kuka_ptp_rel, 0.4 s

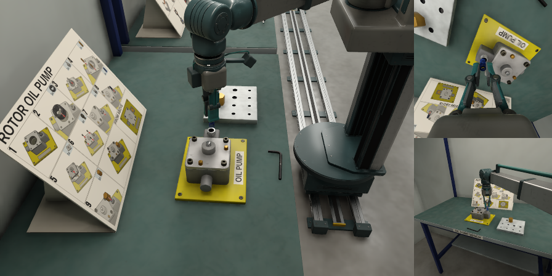R joints -53 96 207 207 0 -96 25, 574 692 984, 0 0 -100, -47 88 0, 13. Torso joints 627. Base. Camera 504 1326 1477, 10 -74 -67, -99 -10 -3

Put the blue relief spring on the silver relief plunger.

PTP_REL {A1 0.00, A2 -0.13, A3 0.1, A4 0.1, A5 -0.01, A6 0.12, A7 0.00}
GRIP(0.0)
